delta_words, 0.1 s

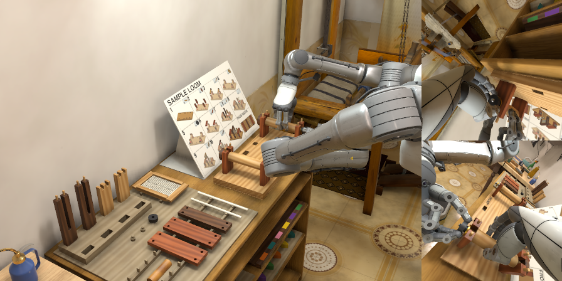R 258 828 1517, 5 100 7, -53 9 -85, 26, tips 15 26 134, 26 68 135, 7 68 135, -11 47 60. L 327 837 1479, -85 0 52, -43 -58 -70, 20, tips 16 -32 134, 26 -69 136, 6 -67 135, -11 -45 61. Base. Camera 1678, -1 51 86, 100 2 0

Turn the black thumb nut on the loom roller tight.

R right 1 down 1 tipaway 0 close 15t494521494i498487495m500492497r500500500 L right 1 up 1 tipnear 22 tipleft 13 close 15t502480493i498513496m500510496r500498499 B500500500
